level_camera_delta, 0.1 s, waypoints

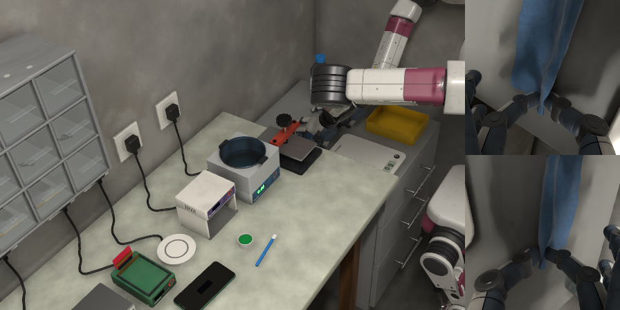R 233 1189 1537, -50 78 37, -69 -62 37, 0, tips 0 -10 145, 23 77 145, 0 6 147, -23 77 145. L 138 1189 1430, -35 86 37, 77 49 -41, 0, tips 0 9 145, 23 -77 145, 0 -7 147, -23 -77 145. Camera 1216, -6 65 76, 100 9 0

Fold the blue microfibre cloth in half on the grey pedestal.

R501499500500500500500t500500498i500508496m500496496r500508496 L501499499500500500501t500500498i500492496m500504497r500492496
